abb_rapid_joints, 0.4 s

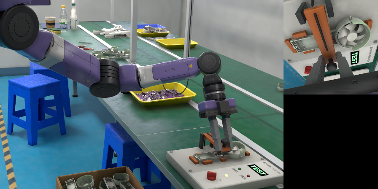R joints -29 55 58 75 -72 -90 58, 914 -132 81, 0 -49 -87, 100 0 0, 28. Torso joints 378. Camera 237 -1113 623, 36 88 -31, 93 -36 4
MoveAbsJ [-29.5,55.1,58.4,74.7,-71.5,-90.2,57.6], vmax, fine, tool0;
g_MoveTo 27.9;
Set_torso [378.4];

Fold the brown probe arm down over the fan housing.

MoveAbsJ [-29.5,55.1,58.2,74.7,-71.9,-90.4,57.6], vmax, fine, tool0;
g_MoveTo 47.9;
